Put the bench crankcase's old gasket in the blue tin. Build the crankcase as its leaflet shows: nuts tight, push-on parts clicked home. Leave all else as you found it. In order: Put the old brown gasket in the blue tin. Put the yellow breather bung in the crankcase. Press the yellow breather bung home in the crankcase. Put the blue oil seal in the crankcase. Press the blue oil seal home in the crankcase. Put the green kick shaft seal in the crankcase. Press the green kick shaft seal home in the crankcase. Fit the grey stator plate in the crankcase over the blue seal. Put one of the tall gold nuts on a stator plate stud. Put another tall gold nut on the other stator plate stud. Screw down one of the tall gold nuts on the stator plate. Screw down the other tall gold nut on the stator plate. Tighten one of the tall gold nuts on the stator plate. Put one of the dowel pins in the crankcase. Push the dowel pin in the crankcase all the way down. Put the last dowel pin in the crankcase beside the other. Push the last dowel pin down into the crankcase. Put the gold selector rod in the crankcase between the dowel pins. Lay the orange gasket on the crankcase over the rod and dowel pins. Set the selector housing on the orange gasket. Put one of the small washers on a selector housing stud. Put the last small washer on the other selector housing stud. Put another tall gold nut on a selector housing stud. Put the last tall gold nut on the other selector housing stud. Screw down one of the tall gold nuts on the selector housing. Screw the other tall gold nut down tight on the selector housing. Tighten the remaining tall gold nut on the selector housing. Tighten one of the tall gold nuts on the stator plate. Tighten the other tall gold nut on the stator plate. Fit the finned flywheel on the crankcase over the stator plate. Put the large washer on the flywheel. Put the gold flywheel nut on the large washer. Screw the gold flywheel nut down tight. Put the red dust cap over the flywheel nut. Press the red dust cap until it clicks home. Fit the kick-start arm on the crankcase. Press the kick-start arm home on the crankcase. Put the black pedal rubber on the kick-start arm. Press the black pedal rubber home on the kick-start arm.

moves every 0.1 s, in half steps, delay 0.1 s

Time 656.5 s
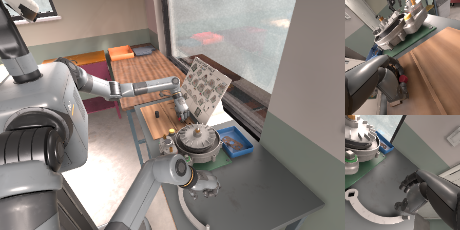C535 R517650342499600499595501532038t516519624i526574625m506574625r487541566e444610258 L502675478499600500453499588009t517473608i525438609m506456575r487459567e414613468

Lt500500499i500501499m500500499r500500499
Lt500497499i500502498m500500497r500500497
hold
Lt501496499i500504499m500500497r500500497
Lt501497499m500500497r500500497
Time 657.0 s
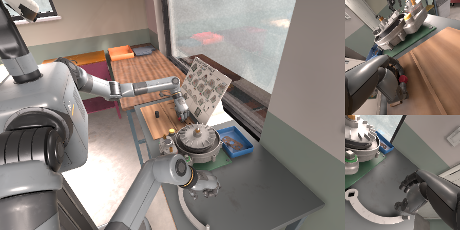C535 R517650342499600499595501532038t516519624i526574625m506574625r487541566e444610258 L502675478499600500453499588008t517472607i525438608m506456572r487459564e414613468

Lt501497499m500500497r500500497
Li500504498m500500497r500500497
L500488500m500500497r500500497
L501474497
L502460487500498500500m500500497r500499498
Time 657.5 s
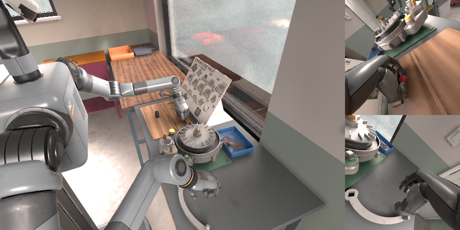C535 R517650342499600499595501532038t516519624i526574625m506574625r487541566e444610258 L502672478499600500453499588007t517471607i525439609m506456567r487459560e413613469

L508452474500494500500
L515448456500492500500
L519450439500490500500
L523448427500486500500
L526444420500486500500
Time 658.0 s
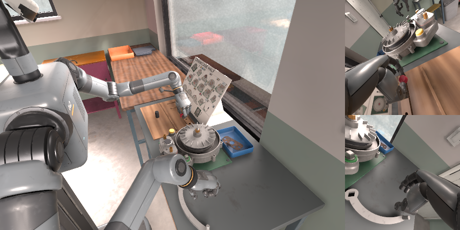C535 R517650342499600499595501532038t516519624i526574625m506574625r487541566e444610258 L506659465499600501445499584007t517471607i525439609m506456565r487458559e410614469

L524446420500486500500
L524448420500486500500
L526450416500484500500
L528454415500484500500
L529460414500484500500
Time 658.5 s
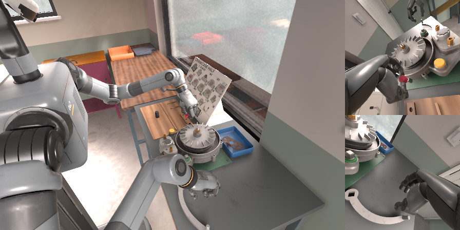C535 R517650342499600499595501532038t516519624i526574625m506574625r487541566e444610258 L513644442499600501434498575007t517471607i525439609m506456565r487458559e414616465

L528464412500484500500
L526466416499486498500
L524470424499488498500
L520474436500488500500
L515482451500490500500
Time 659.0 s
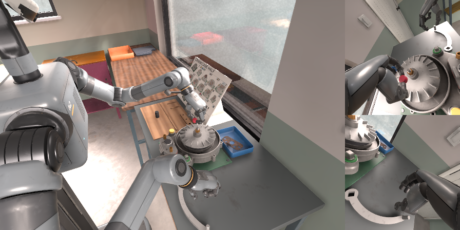C535 R517650342499600499595501532038t516519624i526574625m506574625r487541566e444610258 L520635420499600501424498565007t517471607i525439609m506456565r487458559e423617458

L509498469
L506512482500498500500
L503514493
L499510498
hold
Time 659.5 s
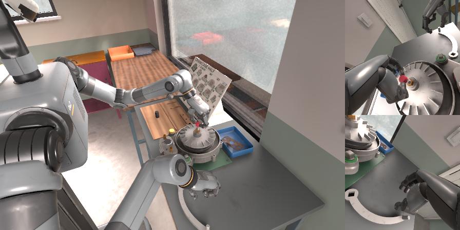C535 R517650342499600499595501532038t516519624i526574625m506574625r487541566e444610258 L522637415499600501423498563007t517471607i525439609m506456565r487458559e425618455

hold
L500500500
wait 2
L499504498
L496508498499498498500
L497510499
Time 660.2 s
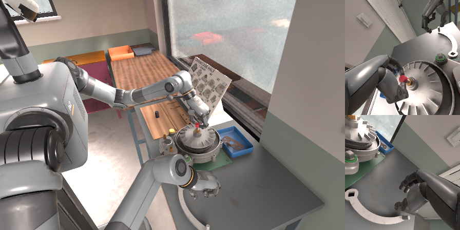C535 R517650342499600499595501532038t516519624i526574625m506574625r487541566e444610258 L522638415499600501422499563007t517471607i525439609m506456565r487458559e424619455

L498506501
L500504500
L500506500
L500508500
L500508500
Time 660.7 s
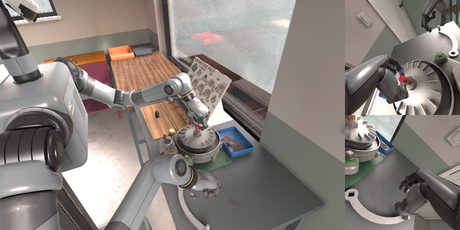C535 R517650342499600499595501532038t516519624i526574625m506574625r487541566e444610258 L521640415499600501422499563007t517471607i525439609m506456565r487458559e423619455

hold
hold
Li500503499m500499500r500499499
Lt500499500i500502500
Lt500501500i500499500m500501500r500501500
Lm500501500r500501501
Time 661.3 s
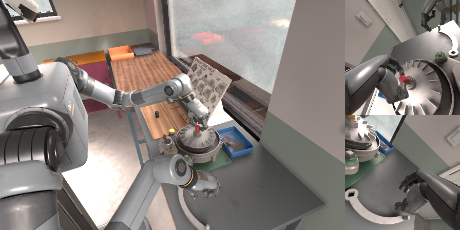C535 R517650342499600499595501532038t516519624i526574625m506574625r487541566e444610258 L521641415499600501422499563008t517472608i525438609m506456565r487458558e423619455

Lt500502500i500498499
Lt500503500i500498499
Lt500503500i500497500
Li500496500m500500502r500500501
Lt500499500m500500505r500501504
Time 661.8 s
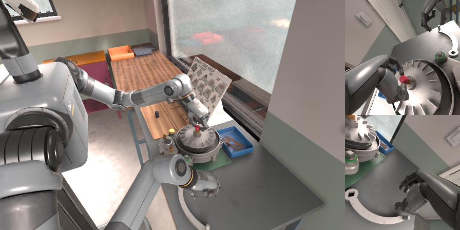C535 R517650342499600499595501532038t516519624i526574625m506574625r487541566e444610258 L521641415500600501422499563013t517475608i526435609m506457565r487459559e423619455

Lt500499500m500500506r500501505
Lm500500506r500501505
Lm500500505r500500504
hold
L500494500m500499502r500500502
